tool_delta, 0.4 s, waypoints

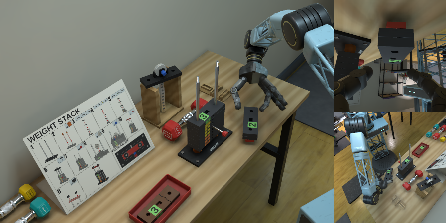R 281 1082 1260, -16 54 -82, 98 0 -19, 68, tips 0 -47 175, 30 125 157, 0 45 178, -30 124 157. Camera 1186, -3 66 75, 100 4 0

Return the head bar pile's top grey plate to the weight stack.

R505506502496501498499t500500500i500499500r500500501
